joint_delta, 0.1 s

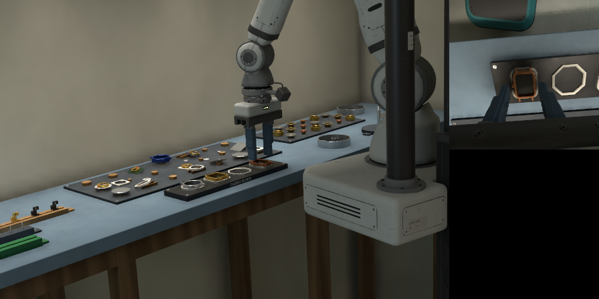R joints -31 14 140 0 25 20, 343 172 38, 0 0 -100, -19 98 0, 41. Torso joints 486. Camera -1034 1130 454, 82 -52 -23, -54 -84 -6

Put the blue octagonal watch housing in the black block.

R498507452499541503511
